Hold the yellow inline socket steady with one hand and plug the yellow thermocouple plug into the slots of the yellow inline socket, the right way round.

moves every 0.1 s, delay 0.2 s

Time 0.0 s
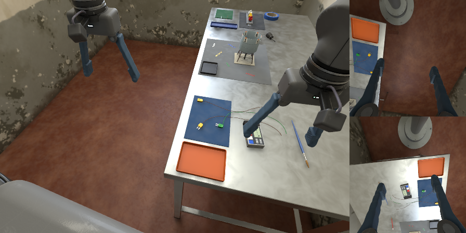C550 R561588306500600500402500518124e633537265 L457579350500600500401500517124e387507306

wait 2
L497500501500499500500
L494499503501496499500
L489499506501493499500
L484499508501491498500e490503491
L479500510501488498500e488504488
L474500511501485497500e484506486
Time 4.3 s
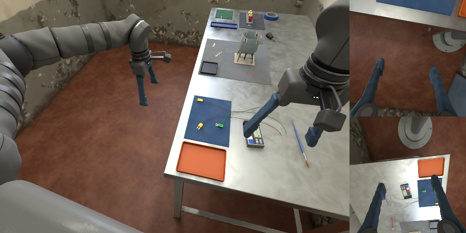C550 R561588306500600500402500518124e632537265 L475630390505600501477502403124e409553335

L501496505502499502500e505493502
Le503496501
hold
hold
R499502502
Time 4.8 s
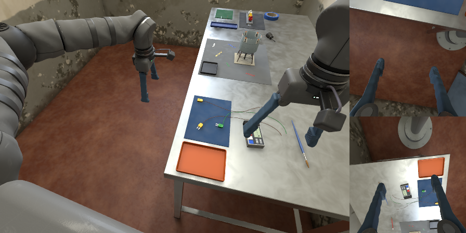C550 R561588306500600500402500518124e633537265 L475628392501600504478504403124e411550336

R497505505500501500500
R494509511500503500500
R491514517500504500500
R487520524500506500500
R484525530500507500460
R480531536500509500460
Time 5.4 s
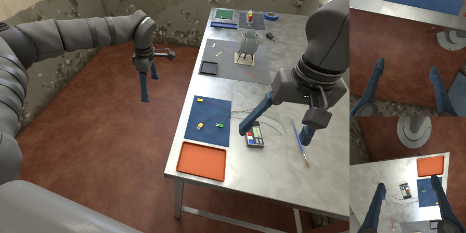C550 R558592310500600499402500521124e629540270 L476628392501600504478504403124e411550336

R477536542501510500460
R474541548501511500460
R472545552501512500460e463531532
R471548553501513500460e459534530
R471549553502513500463
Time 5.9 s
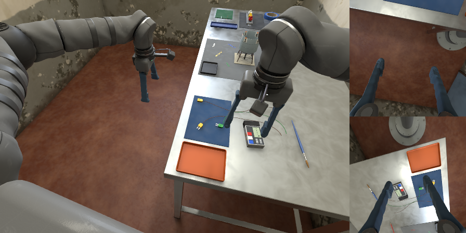C550 R549607328500600498407501536075e616549284 L476628392501600504478504403124e411550336

R472549552502512500500
R473548549502512500500
R476546544502511500500
R479542539502509500500
R483536532502507500500
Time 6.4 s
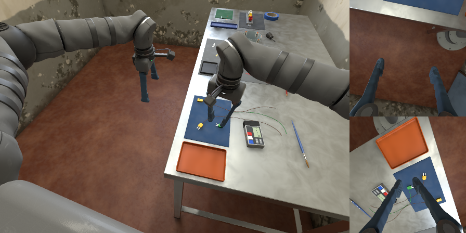C550 R536629351500600498415501553028e594562295 L476628392501600504478504403124e411550336

R486531526502506500500
R490525518502504500500
R494520512502503500500e484515501
R497513507
R499509503
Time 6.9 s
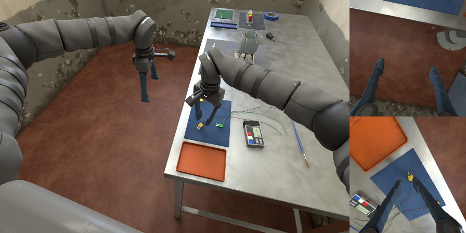C550 R529644363500600499421501561028e580570298 L475628392501600504478504403124e411550336

hold
R500502501
hold
hold
hold
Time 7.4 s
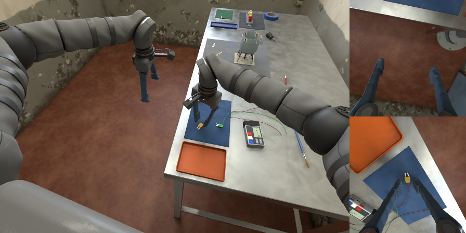C550 R529647364500600500421500562028e579572298 L476628392501600504478504403124e411550336

R500501500
R501503500
R501507500
R501511500
R500513500
R500513500
R500511500
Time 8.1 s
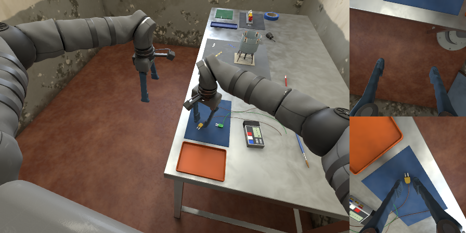C550 R529650364500600500421500562028e578573298 L475628392501600504478504403124e411550336

R500509500
hold
hold
R500504500500500500490
R500504500500500500490
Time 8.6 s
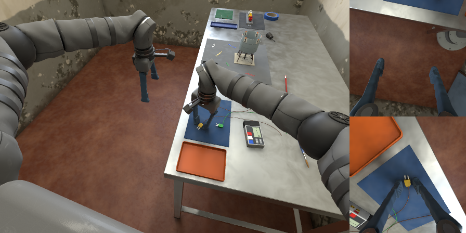C550 R529653364500600500421500562028e577575297 L475628392501600504478504403124e411550336

R500504500500500500490
hold
R499503499500500500482
hold
hold
hold
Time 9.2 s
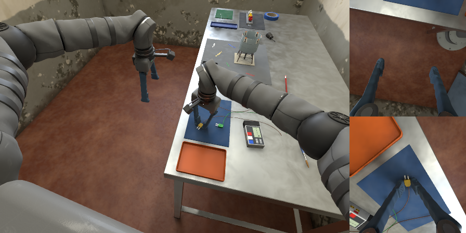C550 R529653364500600500421500562015e577575297 L476628392501600504478504403124e411550336

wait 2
R500501499
R500499500
R500495500500502501500
R500489500500503502500
R501483501501506505500
R501479501501509507500
R501477502501512510500
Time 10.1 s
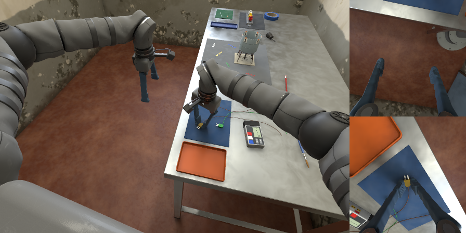C550 R529651364499600500423499564014e580574297 L476628392501600504478504403124e411550336

R501476503501515512500
R502476503501519515500e527510488 L502500500
R503477503500522518500e529516485 L506501501500500501460
R504480504499525521500e529523481 L512503502500500501460
R504483505497528524500 L517506502500500500460
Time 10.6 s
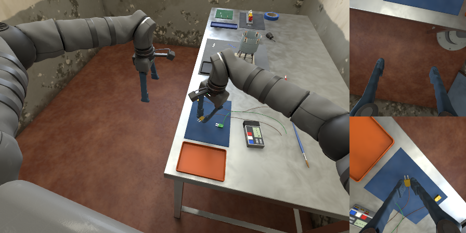C550 R529641365485599504437487577014e588574295 L476628392502600504478504403124e411550336

R504488505494530527500 L523508503500500500500
R504491505492531530500 L530510504
R505495505489531532500 L538512505500500500460
R505497506487530533500 L544514506500500500460
R505498506484527533500 L549515507501500500460
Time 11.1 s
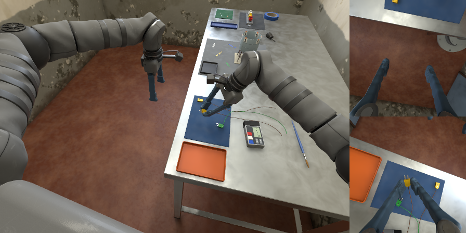C550 R531634367449585513489479597014e601590283 L486631394501600504478504403084e423552340

R506498505483525533500 L552517507501500500460
R506498505482522533500e490533480 L554518507501500500465
R505498504481519531500 L554517507
R504498504482515529500 L552517506
R504498504483512526500 L549515506
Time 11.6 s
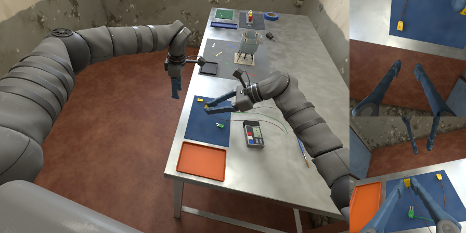C550 R533633369422559520529507595014e600602275 L506637396501600504478504403028e441556343

R503498503485510522500 L543514505
R503499503486507519500 L538512505
R502498502489505515500 L530509505
R502499502491504512500 L524508504
R502499501494503508500 L517505503
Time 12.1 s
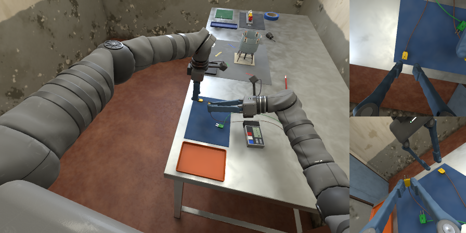C550 R535632371407529524536546581014e594609272 L528645399501600504478504403028e471563339

R501499500496502506500 L511503502
L506502501
hold
hold
hold
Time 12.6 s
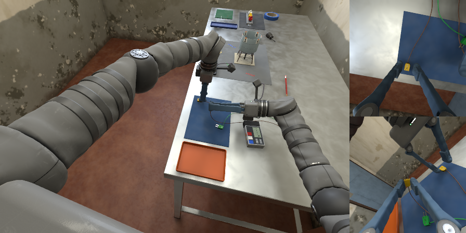C550 R536631371406521526533556576014e593610271 L534647400501600504478504403028e480565336

L499501501
L499503501
L500507500500501500500
L500510500
L500512500
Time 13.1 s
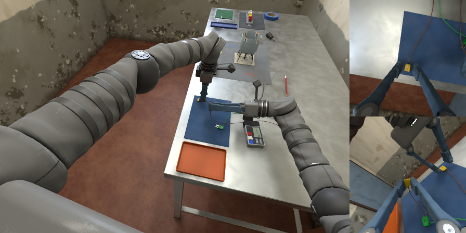C550 R536631371406521526533556576014e593610271 L534648400501600504478505403028e480565335

L500513500
L501511500
L500509500
hold
hold
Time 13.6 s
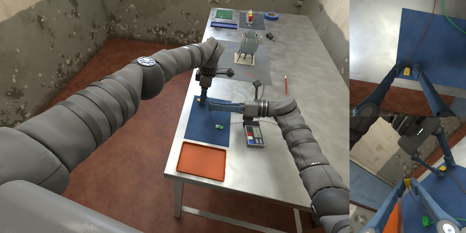C550 R536631371406521526533556576014e593610271 L534653400501600504477504403028e483569334

L500503501500500500472
hold
hold
hold
hold
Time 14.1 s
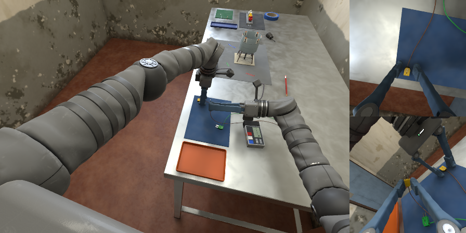C550 R536631371406521526533556576014e593610272 L534653400501600504477504403016e484569333

hold
hold
hold
hold
R500501501 L497509501
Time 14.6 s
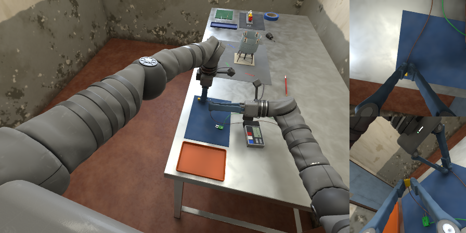C550 R536631372406521526533556576014e593611272 L535651401501600504477505403000e484568334

hold
hold
L497506501
L497503500
L497499500
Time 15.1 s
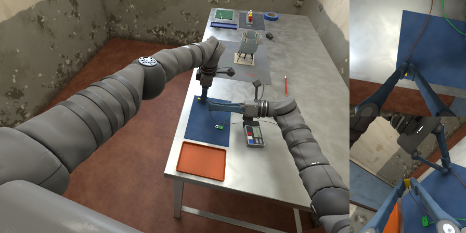C550 R536631372406521526533556576014e593610272 L535651401501600505477505403000e484568334

L498494500500500500522
L499491501
L500490500
hold
hold
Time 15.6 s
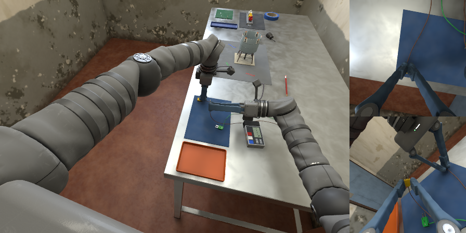C550 R536631371406521526533556576014e593610272 L534649400501600505477505403003e480566335

hold
hold
hold
hold
hold
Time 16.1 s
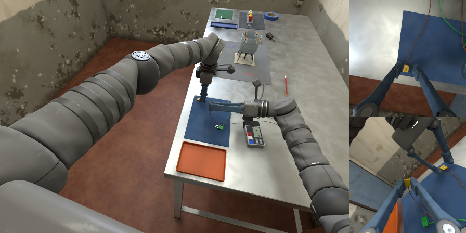C550 R536631371406521526533556576014e593610272 L534648400501600505477505403028e480566336

hold
L500501501
L500502502499499499500
L500504502499499498500
L500506503499499497500
L500509502
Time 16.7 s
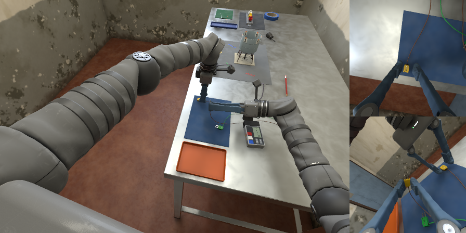C550 R536631371406521526533556576014e593610272 L534648401501600504477504403028e481566335

L500510501
L500509500
L500508501
L500505501
L500504501
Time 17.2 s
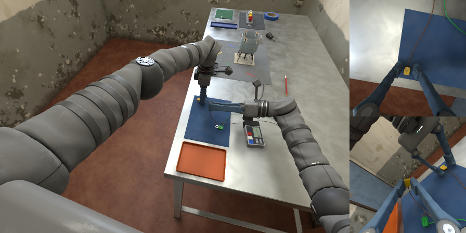C550 R536631371406521526533556576014e593610272 L534652401504600503478504402028e483569333

hold
hold
hold
L500504501501500499472
hold
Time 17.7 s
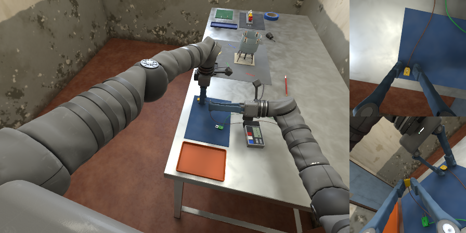C550 R536631371406521526533556576014e593610272 L534653401504600503478504402028e485569333

hold
hold
hold
L500503501500500500500
hold
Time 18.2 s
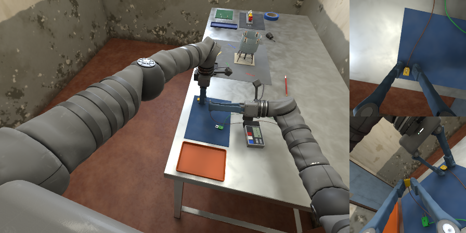C550 R536631371406521526533556576014e593610272 L534653401504600503479504402015e483569334

hold
hold
hold
L500501501
L500498501
L500493500500499499500
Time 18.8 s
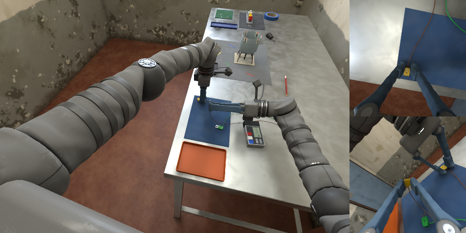C550 R536631371406521526533556576014e593610272 L534653401504600503479504402014e483569334

L500486499499499497500
L500479498498498494500
L501475496497497491500
L501469495496496488500
L502466493495495485500
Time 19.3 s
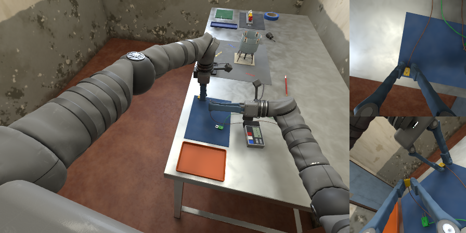C550 R536631371406521526533556576014e593610272 L534647401510599502481504402014e473565338

L502464492494494481500
L502463490492493478500
L502464489490493475500e446512503
L503468488488492472500
L502473487486491469500
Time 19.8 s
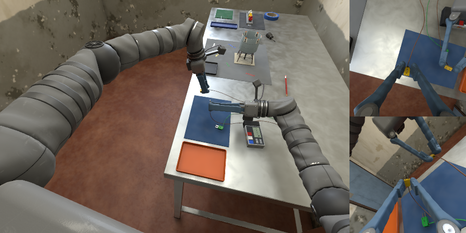C550 R536631371406521526533556576014e593610272 L535632398534594497490500400014e455563342

L502477486484491467500
L502482486483492466500
L502487486482493465500
L501492486481493465500
L500495487480494466500
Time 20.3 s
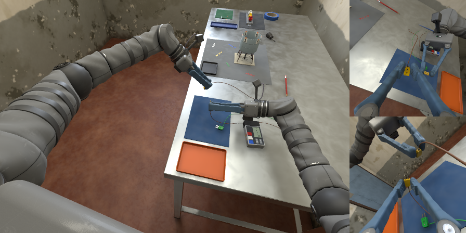C550 R536631371406521526533556576014e593610272 L537621391577562484498478403014e432579337

L500497488481495468500
L500497488482497470500
L500498489483498472500
L500498490484499475500
L500499491487500479500
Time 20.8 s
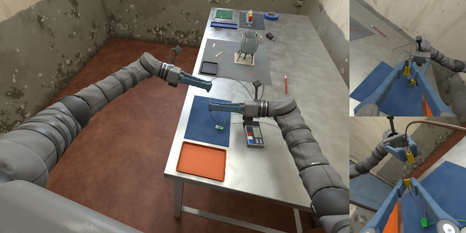C550 R536631371406521526533556576014e593610272 L537618385597514479488454412014e430598328

L500500492489500482500
L500501492491500486500
L500503492493501489500
L499504493495501492500
L500504494497501494500
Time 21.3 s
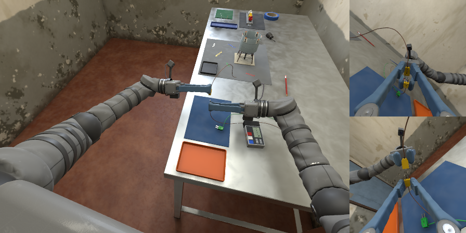C550 R536631371406521526533556576014e593610272 L536618381597485479474445421014e436607323

L500504496498500497500
hold
L500502498
hold
hold
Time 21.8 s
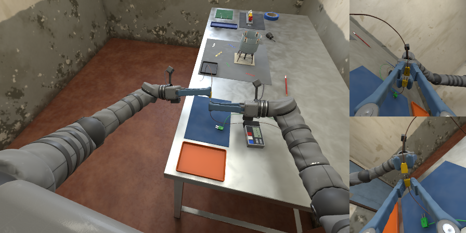C550 R536631371406521526533556576014e593610272 L536619380596479479471444423014e438609322

hold
hold
hold
hold
R500500500499501500500
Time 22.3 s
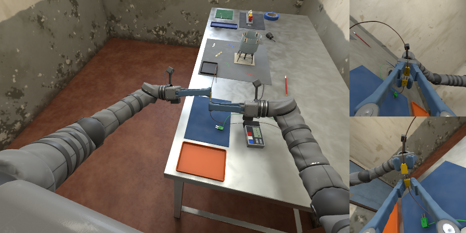C550 R536631371406521526533556576014e593610272 L536620379596479479471444423014e438609322

R499499499498503501500
R498498499496505501500
R498497499495507502500
R499497500
R500497501498504501500
R500496503
